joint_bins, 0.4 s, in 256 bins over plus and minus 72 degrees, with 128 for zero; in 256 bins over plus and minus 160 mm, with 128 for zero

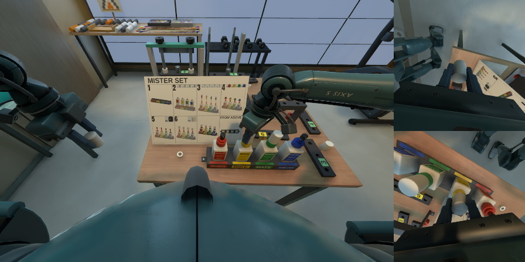R joints 94 50 -99 119 -91 84 -150, 393 -182 172, 1 0 -100, -63 78 -1, 31. L joints 122 82 -116 127 -75 83 135, 338 297 234, 2 -20 -98, 100 2 1, 30. Torso joints 384. Base. Head 0 50. Camera 106 0 548, 64 0 -77, 0 -100 0

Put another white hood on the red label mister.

128 128 128 128 128 128 128 99 128 128 128 128 128 128 128 61 128 128 128 128 128 128
